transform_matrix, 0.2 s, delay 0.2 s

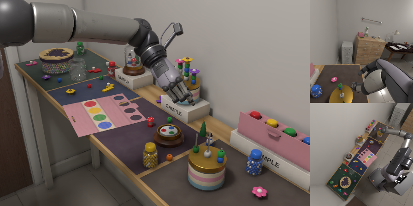R 551 -432 254, 59 -18 -79, -29 -96 0, 14, tips 13 21 105, 13 58 106, 6 37 62, -9 34 55. Base. Camera 224 -1050 609, 32 82 -47, 93 -36 1
matrix: 0.756 -0.290 0.587 0.551 -0.227 -0.957 -0.181 -0.432 0.614 0.004 -0.789 0.254; gripper: 0.014; thumb: 0.013 0.021 0.105; index: 0.013 0.058 0.106; middle: 0.006 0.037 0.062; ring: -0.009 0.034 0.055
base: 0.000 0.000 0.000

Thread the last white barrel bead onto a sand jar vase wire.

matrix: 0.756 -0.289 0.587 0.551 -0.226 -0.957 -0.181 -0.432 0.614 0.005 -0.789 0.254; index: 0.014 0.057 0.106; ring: -0.008 0.034 0.055
base: 0.000 0.002 0.022
